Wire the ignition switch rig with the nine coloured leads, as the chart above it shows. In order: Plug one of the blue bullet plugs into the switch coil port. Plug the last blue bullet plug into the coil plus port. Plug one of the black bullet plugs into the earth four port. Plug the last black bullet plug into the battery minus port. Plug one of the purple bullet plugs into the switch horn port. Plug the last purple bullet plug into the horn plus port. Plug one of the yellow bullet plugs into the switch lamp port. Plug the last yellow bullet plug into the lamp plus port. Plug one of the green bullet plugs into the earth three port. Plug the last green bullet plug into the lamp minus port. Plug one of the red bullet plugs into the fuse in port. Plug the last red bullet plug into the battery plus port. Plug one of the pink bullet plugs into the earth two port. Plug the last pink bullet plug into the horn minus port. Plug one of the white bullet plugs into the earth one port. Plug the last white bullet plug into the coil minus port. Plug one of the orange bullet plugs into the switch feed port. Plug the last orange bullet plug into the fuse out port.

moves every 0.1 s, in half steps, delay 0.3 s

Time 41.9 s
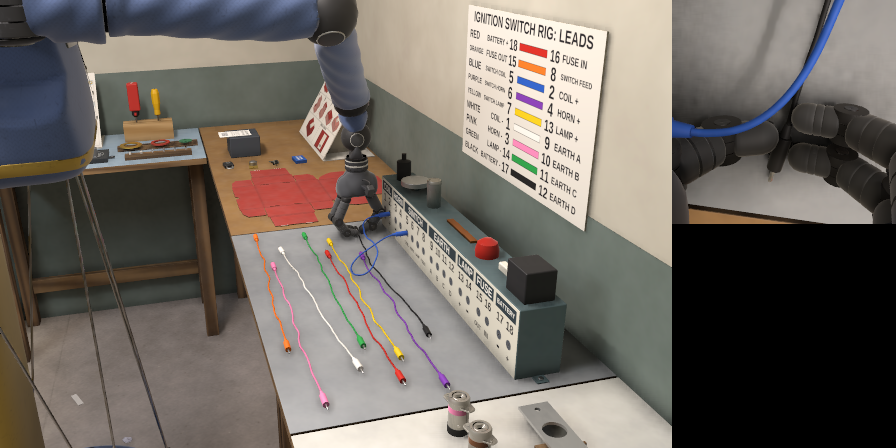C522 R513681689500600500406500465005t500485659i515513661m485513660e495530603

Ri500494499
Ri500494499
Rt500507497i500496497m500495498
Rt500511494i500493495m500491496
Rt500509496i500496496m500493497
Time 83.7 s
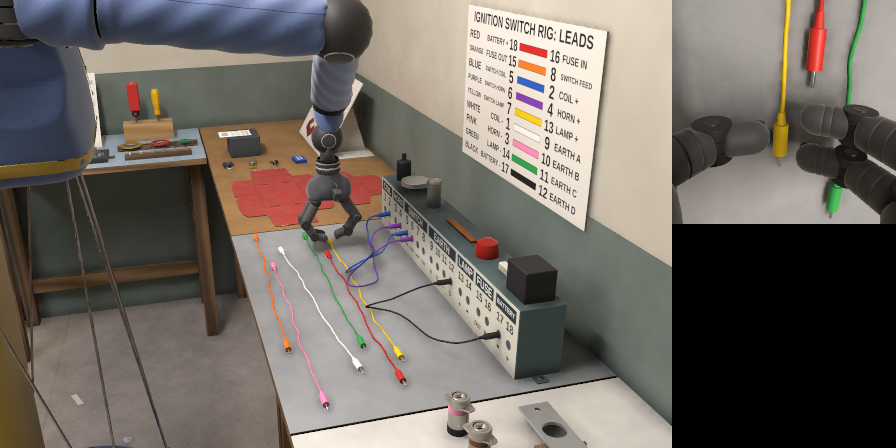C522 R495677670500600500402500478019t500479658i515520660m485520660e500535577

Rt500504500i500495500m500495500
Ri500495500m500495500
Rt500503500i500495500m500495499
Rt500498500i500495500m500500499
Ri500495500
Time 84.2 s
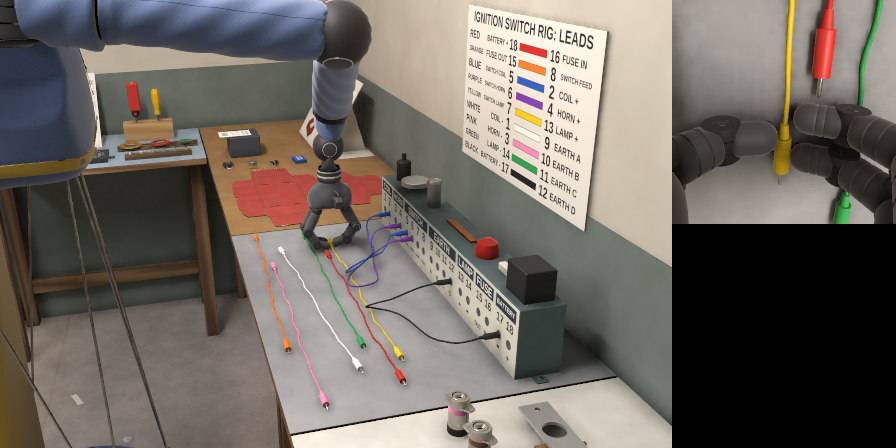C522 R495681670500600500402500478008t500484658i515515660m485515660e500537578

Ri500495500
Ri500495500
Ri500495500
Rt500504498i500498498m500498499
Rt500510495i500495496m500493497
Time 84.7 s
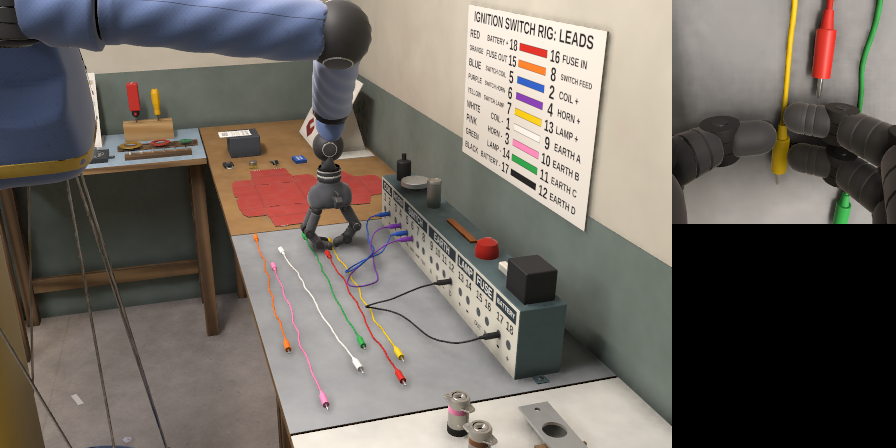C522 R495681670500600500402500478005t500483659i515508660m485514660e500537578

Ri500495496
R497494500t500506498i500497498m500495498
R501472499500502500500t500506498i500496498m500494498
R507444493500508500500t500507497
R526422477500526503500i500495497m500493497
